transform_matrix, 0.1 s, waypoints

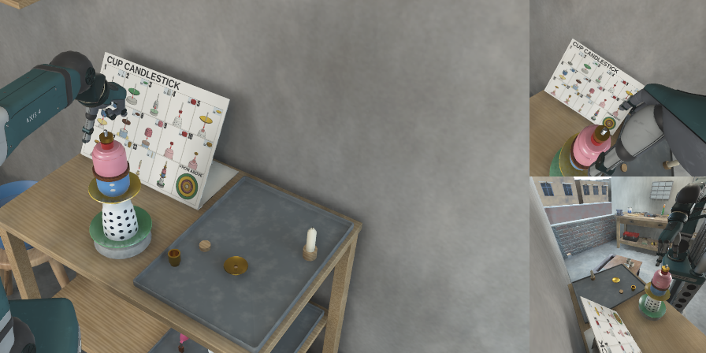R 204 461 352, -18 13 -97, 60 80 0, 68, tips 15 -10 124, 15 103 125, 6 43 74. Base. Camera 422 -650 1121, 8 76 -64, 100 -9 3
matrix: -0.778 0.602 -0.180 0.204 0.587 0.798 0.133 0.461 0.224 -0.002 -0.975 0.352; gripper: 0.068; thumb: 0.015 -0.010 0.124; index: 0.015 0.103 0.125; middle: 0.006 0.043 0.074
base: 0.000 0.000 0.000

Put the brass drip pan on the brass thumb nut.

matrix: -0.684 0.711 -0.162 0.259 0.693 0.703 0.159 0.427 0.227 -0.003 -0.974 0.354; gripper: 0.046; thumb: 0.015 0.005 0.124; index: 0.015 0.090 0.125; middle: 0.006 0.044 0.074
